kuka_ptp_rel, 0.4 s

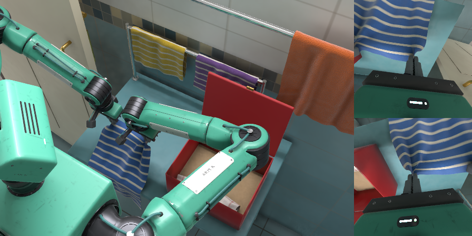R joints 85 17 -102 112 -110 80 -82, 477 15 148, 17 0 -98, 0 100 0, 2. L joints 101 40 -123 125 71 -64 89, 476 167 147, 17 0 -99, -1 100 0, 2. Torso joints 690. Base. Camera -87 -480 1328, 48 31 -82, 53 -85 -1

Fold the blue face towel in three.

R: PTP_REL {A1 -1.95, A2 -0.66, A3 -2.04, A4 -7.26, A5 -4.73, A6 -4.23, A7 -4.25}
R: GRIP(0.0)
L: PTP_REL {A1 -3.35, A2 -2.34, A3 -1.13, A4 -7.94, A5 -4.30, A6 4.23, A7 -1.94}
L: GRIP(0.0)
SET_torso({t1 1.1})
